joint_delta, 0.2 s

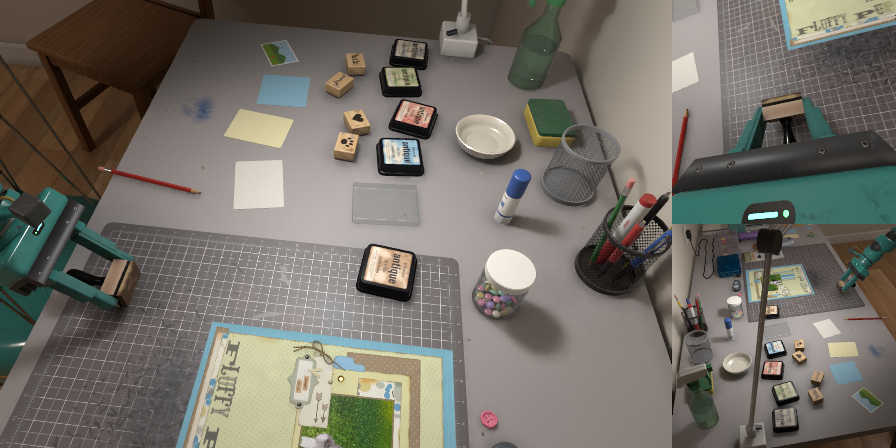R joints 25 -3 29 30 58 -19 1, 536 -366 47, 67 1 -74, 1 -100 0, 50. Torso joints 725. Camera 824 -675 592, -3 62 -78, 99 10 4

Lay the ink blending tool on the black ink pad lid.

R445518474495444480542490
